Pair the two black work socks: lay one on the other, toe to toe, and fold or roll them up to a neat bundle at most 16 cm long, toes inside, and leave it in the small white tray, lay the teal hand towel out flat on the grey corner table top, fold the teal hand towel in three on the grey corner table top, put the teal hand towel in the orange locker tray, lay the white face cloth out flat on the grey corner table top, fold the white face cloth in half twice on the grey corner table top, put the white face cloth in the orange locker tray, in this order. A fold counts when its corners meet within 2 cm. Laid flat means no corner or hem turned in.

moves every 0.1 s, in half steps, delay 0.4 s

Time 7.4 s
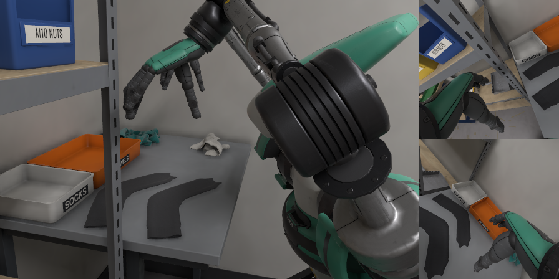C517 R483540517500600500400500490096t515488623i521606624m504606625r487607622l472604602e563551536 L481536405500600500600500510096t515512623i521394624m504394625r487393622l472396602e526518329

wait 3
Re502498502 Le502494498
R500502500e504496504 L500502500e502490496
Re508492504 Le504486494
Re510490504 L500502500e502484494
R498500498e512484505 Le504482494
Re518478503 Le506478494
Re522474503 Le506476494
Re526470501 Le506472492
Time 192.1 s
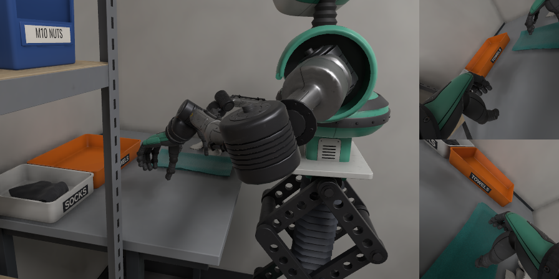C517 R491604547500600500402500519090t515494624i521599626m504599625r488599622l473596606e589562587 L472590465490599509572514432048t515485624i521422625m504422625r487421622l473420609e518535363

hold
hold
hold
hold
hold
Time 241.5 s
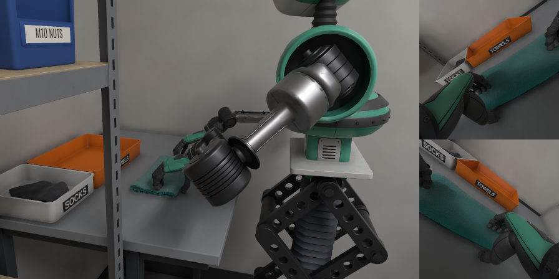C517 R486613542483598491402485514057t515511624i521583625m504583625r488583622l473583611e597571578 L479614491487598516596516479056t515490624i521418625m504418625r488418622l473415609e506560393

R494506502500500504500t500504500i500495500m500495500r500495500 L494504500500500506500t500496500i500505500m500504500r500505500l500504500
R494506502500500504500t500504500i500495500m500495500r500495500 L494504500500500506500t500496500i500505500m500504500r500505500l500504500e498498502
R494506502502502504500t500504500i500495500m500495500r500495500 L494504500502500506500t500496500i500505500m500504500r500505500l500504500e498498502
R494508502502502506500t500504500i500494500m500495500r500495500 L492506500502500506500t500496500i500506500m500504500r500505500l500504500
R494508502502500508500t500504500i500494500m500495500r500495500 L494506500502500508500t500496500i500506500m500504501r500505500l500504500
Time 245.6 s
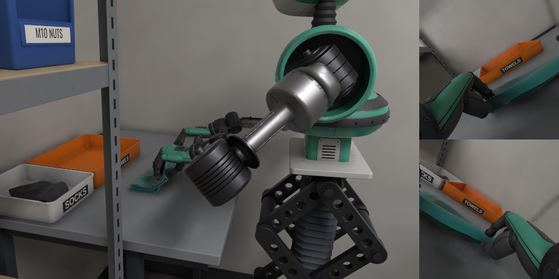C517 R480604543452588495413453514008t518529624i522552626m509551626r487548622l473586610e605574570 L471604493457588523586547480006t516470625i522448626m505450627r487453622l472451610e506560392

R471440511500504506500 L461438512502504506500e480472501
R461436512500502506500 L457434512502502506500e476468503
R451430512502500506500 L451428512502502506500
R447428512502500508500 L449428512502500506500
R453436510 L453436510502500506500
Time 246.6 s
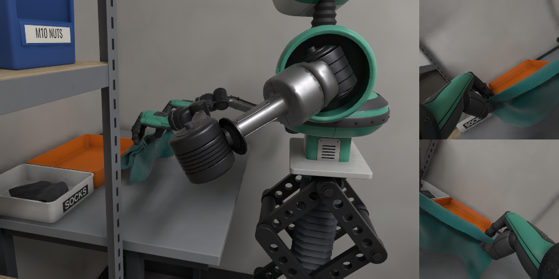C517 R465578548445584498417446516008t518529624i522552626m509551626r487548622l473586610e589574575 L453578498452583526581554478006t516470625i522448626m505449627r487453622l472451610e499550393

hold
hold
hold
hold
hold
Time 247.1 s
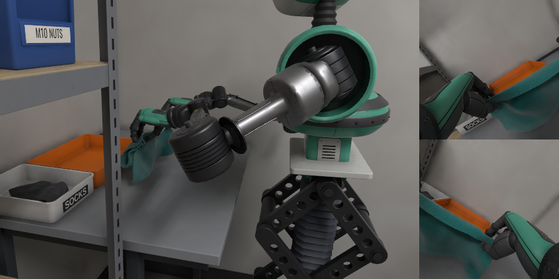C517 R464578548445583498418446516008t518529624i522552626m509551626r487548622l473586610e588574575 L453577498451583526581554478006t516470625i522448626m503450627r487453622l472451610e499549393

hold
hold
hold
hold
hold
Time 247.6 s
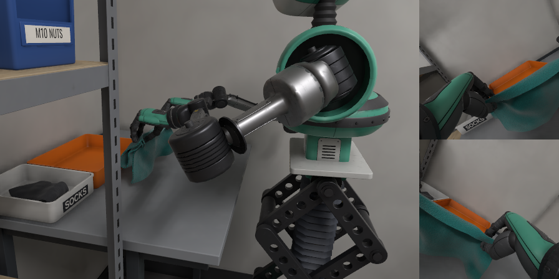C517 R464578548445583498418446516008t518529624i522552626m509551626r487548622l473586610e588574575 L453577498451583526581554478006t516470625i522448626m503450627r487453622l472451610e499549393

hold
hold
hold
hold
hold
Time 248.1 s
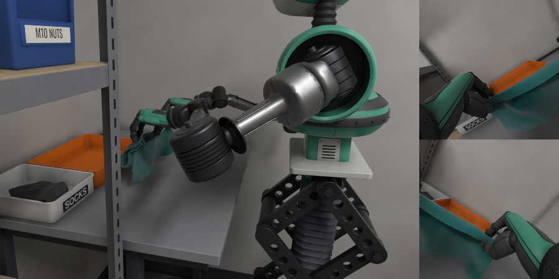C517 R464578548445583498418446516008t518529624i522552626m509551626r487548622l473586610e588574575 L453577498451583526581554478006t516470625i522448626m503450627r487453622l472451610e499549393

hold
hold
hold
hold
hold
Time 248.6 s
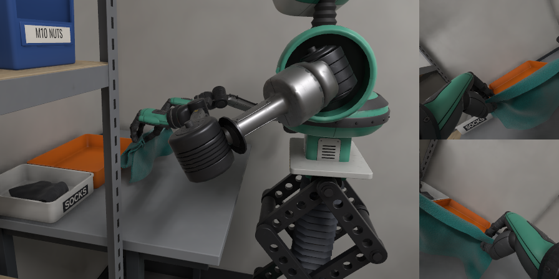C517 R464578548445583498418446516008t518529624i522552626m509551626r487548622l473586610e588574575 L453577498451583526581554478006t516470625i522448626m503450627r487453622l472451610e499549393

hold
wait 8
R461484512502500504500 L461482512502500504500e487488513
R421468522502500508500 L423468522502500508500e479480527
R397466529502500510500 L397466529502500508500t501475492i498516494e476478535
R393476529502500508500 L393476529502500506500t502472490i498518493m501510495e478484539
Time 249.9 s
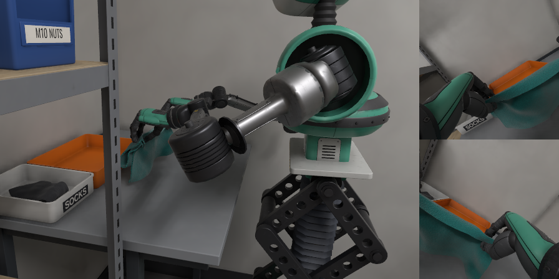C517 R464578548445583498418446516008t518529624i522552626m509551626r487548622l473586610e588574575 L453577498451583526581554478006t516470625i522448626m503450627r487453622l472451610e499549393

R393486525502500506500 L391484527502500506500t502469488i497520491m502511494e480488543
R393492523500500506500 L391492523502500506500t503466485i498522490m502512493e482490547
R391498523500500506500 L391498523t504463483i499523489m501513493e484490553
R391500523 L391502523502500504500t504460480i497525487m499514492e483490559
R389502523502500504500 L391502525502500504500e485488567
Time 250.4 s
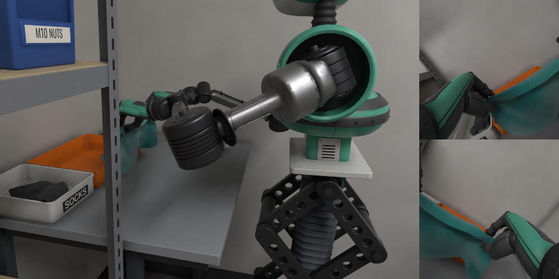C517 R446572553441581500420442515007t519529624i522552626m509552626r487548622l473586610e572573575 L435572504448581527578558478004t516468625i521448626m503450627r487453622l472451610e494546400

R391502521502500506500 L391504525502500504500e488488578
R397510519502500506500 L397512523502500504500e494490588
R409524518502500506500 L409524520502500504500e502494596
R429542515i496474487 L429540515502498506500e512502595
R451556510502500504500 L450556510
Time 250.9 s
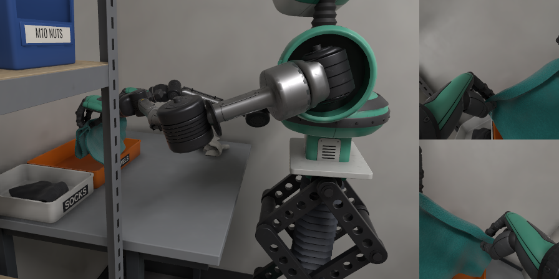C517 R415572561438579500422439515007t519530624i522552626m509552626r487548622l473586610e544565568 L404571511445578528576561479003t517467625i522448626m503450627r487453622l472451610e489542419

R474564505 L474566507
R490562502 L492564504
R508554498 L510556498
R522546493500500500500 L524548493500500500500
R539536490498500498500 L537534488500500498500t503464483i496524488m502513492
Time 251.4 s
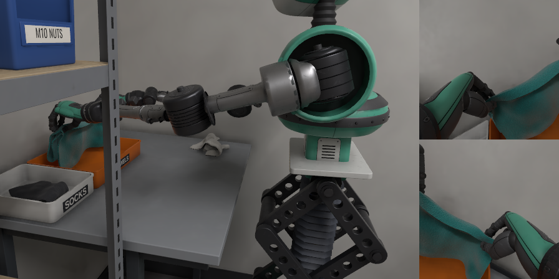C517 R396581565436577500424436515007t519530624i522553626m509552626r487548622l473586610e529556559 L385580516442576529574564480003t517467624i522448626m503450627r487453622l472451610e492542442

R549528488498502496500 L549528486498500494500t502471488i497520491m502511494e491524426
R554530490498502492500 L555530486498500492500t501478492i497516493m501509495e493518430
R554534490498500490500 L557536489496500490500t501474490i498518492m500510494
R552542490497500486500 L552544490497500486500t502470488i500521491m500511494
R547542490497500484500 L545542490495500482500t504467486i502523490m502512494
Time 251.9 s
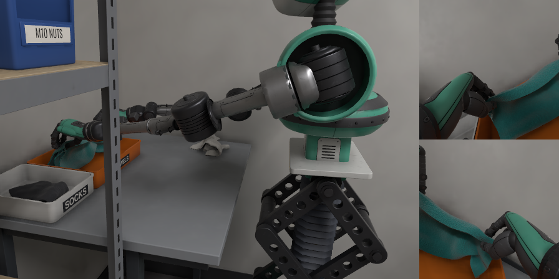C517 R399592564436577500424437515007t519530624i522553626m509552626r487548622l473586610e532561557 L388592515443577529575564480003t517467624i522448626m503450627r487453622l472451610e494547441

R537540490497500480500 L536542492495502478500t504468486i500522490m504511494
R530536493497500478500 L528536493495502478500t502473490i499518492m503509495
R518522495497500486500 L518522497497500486500t501477492i498515494m500508495
Lt500478493
R500500500498500498500 Li498514494m500508496
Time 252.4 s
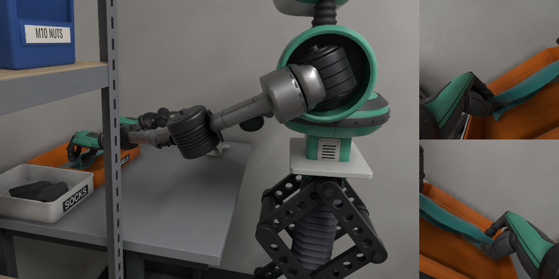C517 R414603561446584499417447517008t519529624i522552626m509551626r487548622l473586610e545571560 L403603512452584526582553478004t516468625i520448626m503451627r487453622l472451610e494552427

R500500500 Lt502477493
hold
hold
hold
R500498500500500496500t501537484i497477489 L500500500498500496500t501478493l500499500
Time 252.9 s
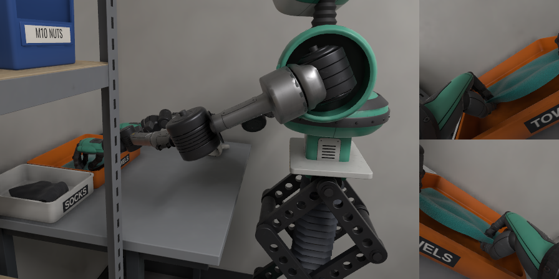C517 R417607560453588497413454518008t518529624i522552626m509551626r488547622l473586610e545571561 L406607511459588524586546477005t515470625i519450625m504451627r487453622l472451610e494552426

R500500500500500494500t500526491i498487494m496496497r500504500l500499500 L500500500498500492500t501486495i500504498m500499498r499492501l498494501
R500500500498500492500t498505498i500508500m496513500r499517501l499498500 L500500500498500492500t500503499i501484502m500486500r499481501l497481502
R502500500498500492500t497489500i500523500m497523500r499527502l500496499 L502502500498502492500t499514499i500477500m501477499r499473500l500471500
R502498500498500492500t497485500i499522499m498524499r500526501 L502502500496500492500t499517499i499479499m501475499r500482499
R502500500498500492500t498484501i499520498m499516499r500515499 L502500500496500492500i499486498m501484499r502491499
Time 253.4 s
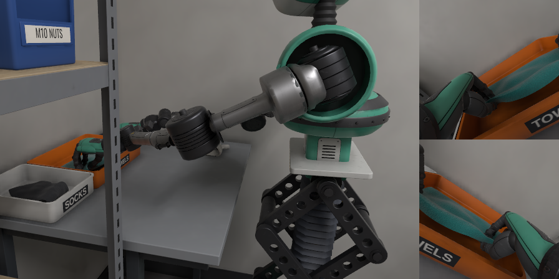C517 R417607560455589497412456517008t518528624i521552626m507552626r488548622l473585610e545570561 L406607511462589524587544477005t516469625i521448626m503449627r487451622l472450610e494551427

R500500500498500492500t499494500i500508499m500506499r501506498 L502498500498500492500t500505500r501493499l502495499
R500500500498500490500i500502500m500501500 L502500500498500490500m500499500l501498499
R502498498497500488500t500502500 L502500498496500490500t500499500
R502498498497500488500t500501500 L504498500497500488500t500499500r500499500
R502496498497500488500 L502496500497500488500e492480508
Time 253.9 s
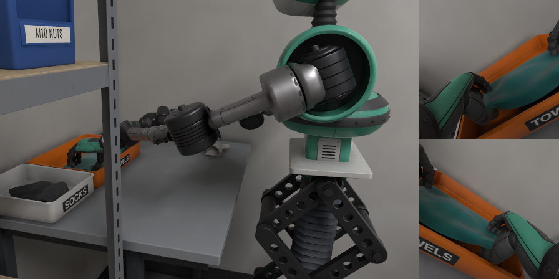C517 R418608560461592496409462518050t515514624i521579625m504579625r487578623l473581609e543569562 L406607511467592522589538475047t515485624i521423625m504422625r487426622l472421610e493550427

R502498498499498486500 L502496500497500486500
R502494500499500486500 L502496498497500486500
R502490500499500488500 L502490500497500488500
R502468500 L502468500
R502442500e497484518 L502442500
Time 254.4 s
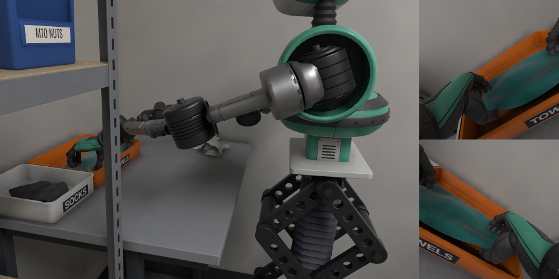C517 R418608560471595493406472519049t515515624i521579625m504579625r488579622l473581609e540566562 L407607511476595519593528475048t515485624i521421625m504422625r487421621l473419609e492547429

R504426500e501482524 L506426498500500498500
R510420496498500498500 L512420497
R526412495498500494500 L526412493498502496500
R538408492498500494500 L538408492498502494500e488460457
R530436493 L532436493
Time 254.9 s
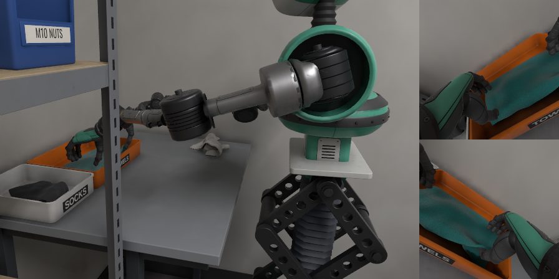C517 R419600560477597493404479519049t515515624i521579625m504579625r488579622l473581609e538563564 L408600510483597517594521474048t515485624i521421625m504422625r487421621l473419609e490542428

R514474497
hold
R498502502500500498500
hold
hold
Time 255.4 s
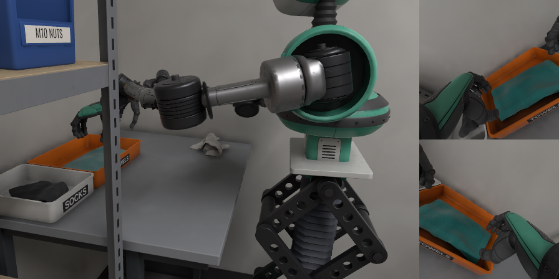C517 R426581558480598492404482519049t515515624i521579625m504579625r488579622l473581609e540559570 L414581509486598517595518474048t515485624i521421625m504422625r487421621l473419609e487534419

hold
hold
R500498500 L502498500
hold
R500498498
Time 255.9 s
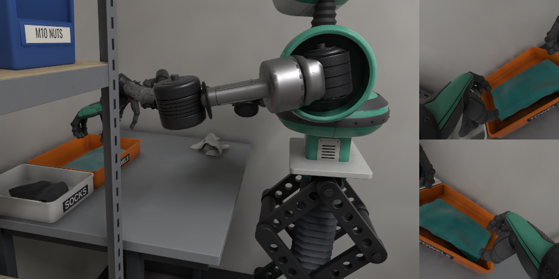C517 R425582558481598492403483519049t515515624i521579625m504579625r488579622l473581609e540559570 L414581509486598517595518474048t515485624i521421625m504422625r487421621l473419609e487534419

R500498498
hold
hold
L492506496494512506500
L482510489489526514500
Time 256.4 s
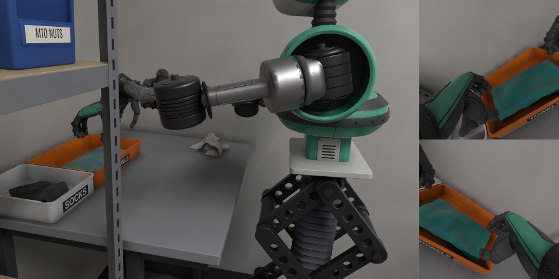C517 R425581558481598492403482519049t515515624i521579625m504579625r488579622l473581609e540559570 L414581509486598517595518474048t515485624i521421625m504422625r487421621l473419609e487534419

L477514487487532517500
L479514487485534519500
L479514487485534519500
L479512487487534517500
L479512487487532517500
L479512487487532517500e498490494
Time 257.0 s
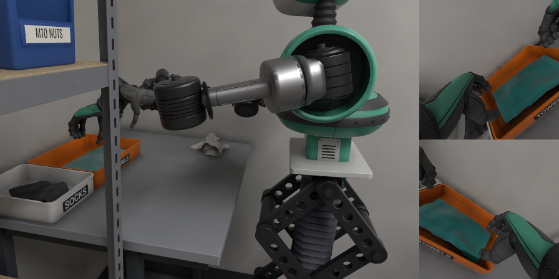C517 R425581558481598492403482519049t515515624i521579625m504579625r488579622l473581609e540559570 L411583507481597513589523459048t515485624i521421625m504422625r487421621l472419609e487534418

L479514485487534517500e498488496
L479514487487534517500e498488500
L481514487485534519500
L481516487485534517500
L479514485487534517500
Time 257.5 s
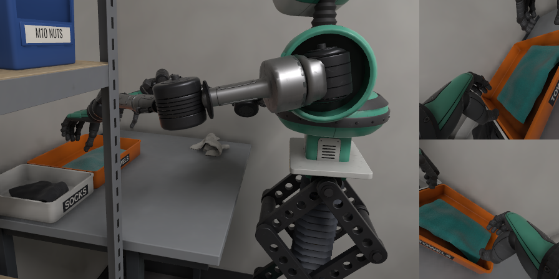C517 R425581558481598492403482519049t515515624i521579625m504579625r488579622l473581609e540559570 L405586504469595509568529433048t515485624i521421625m504422625r487421621l473419609e487533416

L479514487487534519500
L481514487487534519500
L481514487485534517500
L479514485485534517500
L481516485487534517500
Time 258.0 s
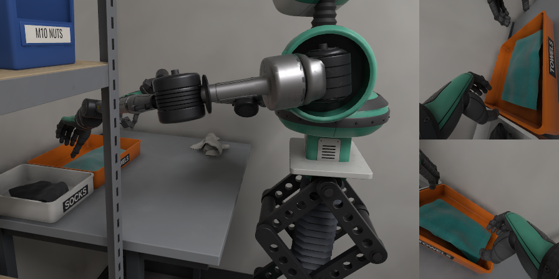C517 R425581558481598492403482519049t515515624i521579625m504579625r488579622l473581609e540559570 L399590500457590509541528413048t515485624i521421625m504422625r487421621l472419609e487532417

L488510489491522514500
L496504496
hold
L500498500500500500500
hold
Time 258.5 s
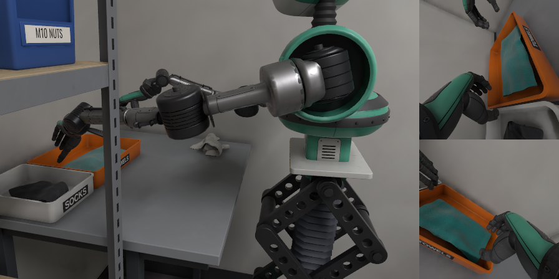C517 R425581558481598492403482519049t515515624i521579625m504579625r488579622l473581609e540559570 L393594497445583513507521402048t515485624i521421625m504422625r487421621l472419609e489541424

hold
R500498500
L500498500
R500496500e498508504 L500496500e495504488
Re496518508 Le491510478
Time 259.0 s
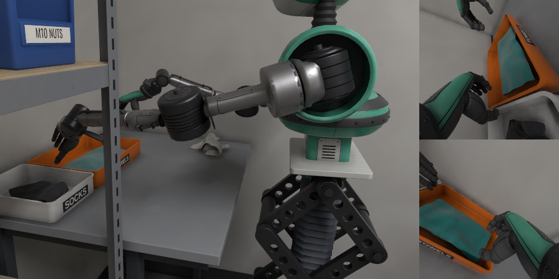C517 R425581558481598492403482519049t515515624i521579625m504579625r488579622l473581609e540559570 L393594497444582514506520402048t515485624i521421625m504422625r487421621l473419609e489541425

Re492526510 Le487518471
R500494500e490528510 L498496500e485518471
Re488532509 Le485518469
Re486534509 Le483520469
R500498500e486534509 Le485520471
Re484532509 Le485520475
